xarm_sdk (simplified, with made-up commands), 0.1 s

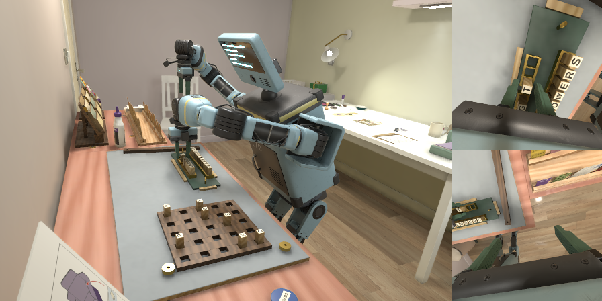R 365 -350 1257, 0 0 -100, 0 -100 0, 110. L 451 -65 1044, 0 0 -100, -100 0 0, 33. Base. Camera 761 1087 1509, -38 -86 -35, -92 39 4
right.set_servo_cartesian([365.0, -349.9, 1257.4, -180.0, 0.0, 0.0])
right.set_gripper_position(850)
left.set_servo_cartesian([451.3, -65.1, 1043.8, -179.8, 0.2, -89.9])
left.set_gripper_position(258)
base.move(0.0, 0.0, 0.0)

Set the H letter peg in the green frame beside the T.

right.set_servo_cartesian([365.1, -349.9, 1257.4, -180.0, 0.0, 0.0])
left.set_servo_cartesian([452.3, -63.6, 1058.4, -179.8, 0.2, -89.9])
base.move(-0.1, 0.1, 0.0)
